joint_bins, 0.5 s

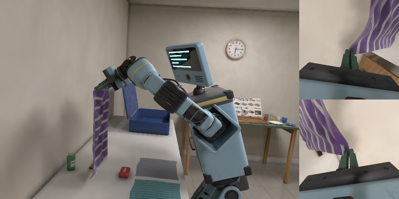R joints 135 8 -78 79 -121 92 -22, 603 5 535, 82 -1 -57, 57 0 82, 6. L joints 147 44 -95 98 75 -75 -33, 601 232 536, 81 0 -58, -58 -1 -81, 3. Torso joints 461. Base. Camera 270 1233 662, 7 -98 -16, -99 -9 6

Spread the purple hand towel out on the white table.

128 129 128 128 128 128 128 17 128 127 128 128 128 128 128 12 128 110 75 128
